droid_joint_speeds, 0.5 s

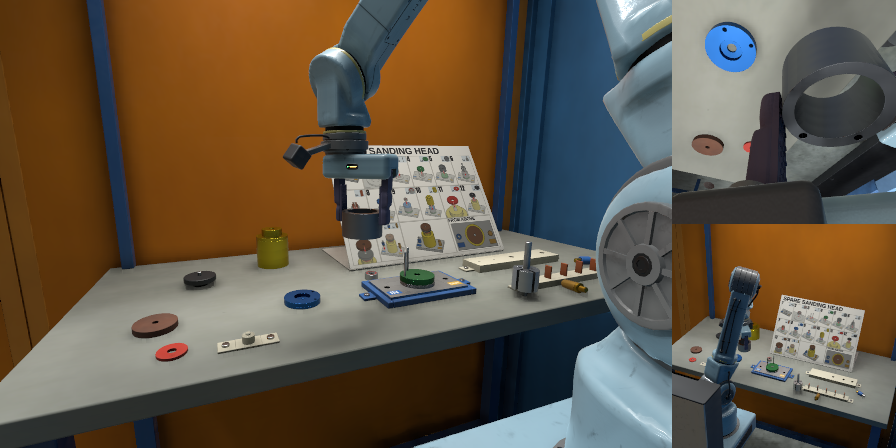R joints 21 20 41 120 -33 53 68, 452 89 151, 1 0 -100, -77 -64 -1, 59. Torso joints 521. Camera -29 265 229, 93 -31 -18, -32 -95 -1

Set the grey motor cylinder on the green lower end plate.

[0.12, 0.02, -0.46, -0.14, 0.18, 0.02, 0.71, 0.31, -0.001]
